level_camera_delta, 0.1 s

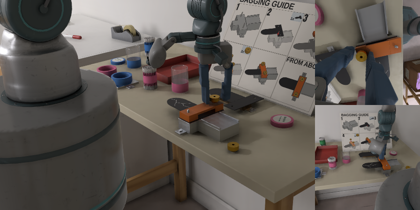R 112 449 1056, 1 100 -1, -100 1 -9, 35. Camera 514, -2 40 92, 100 6 0

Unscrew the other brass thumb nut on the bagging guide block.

R501500508501558501500
